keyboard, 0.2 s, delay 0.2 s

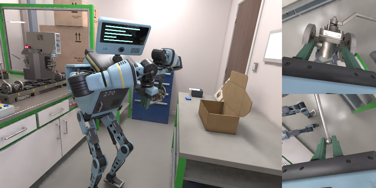R 38 289 825, -1 97 25, 71 18 -68, 17. L 109 239 1023, 0 100 1, -69 1 -72, 73. Base. Camera 485, 2 26 96, 100 -6 0

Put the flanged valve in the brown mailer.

R> x10 L> z36 B 5 1 6.5
